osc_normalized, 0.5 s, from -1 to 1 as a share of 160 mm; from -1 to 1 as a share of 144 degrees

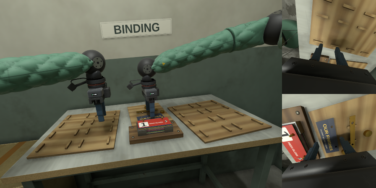R 739 -92 52, 0 0 -100, 98 -19 0, 69. L 714 130 97, 0 0 -100, 97 -26 0, 40. Camera 201 148 331, 89 -33 -30, -37 -93 -7

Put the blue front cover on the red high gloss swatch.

[0.008, 0.008, -0.005, 0.000, 0.000, 0.000, -0.26, 0.025, 0.060, 0.001, 0.000, 0.000, 0.000, 0.27]
